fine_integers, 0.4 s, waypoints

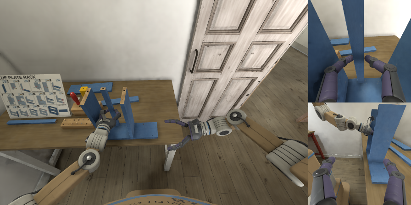R 372 -83 203, 0 97 -24, 100 0 0, 124, tips 0 -71 146, 0 70 147. L 537 221 180, 94 1 -33, 0 -100 -1, 27, tips 0 20 145, 0 -23 146. Base. Camera 94 -3 744, 66 -2 -75, -4 -100 0
37208,-8278,20296,-13852,-13843,-10861,12382,0,-7076,14628,0,6966,14711,53735,22079,17959,-25526,89,-18105,2681,0,2045,14474,0,-2297,14627,0,0,0

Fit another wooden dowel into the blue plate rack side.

37184,-8235,20066,-13870,-14277,-11048,11046,0,-6176,14628,0,6166,14711,53019,22085,18127,-25528,107,-18109,3888,0,2708,14568,0,-2836,14626,-3,0,1
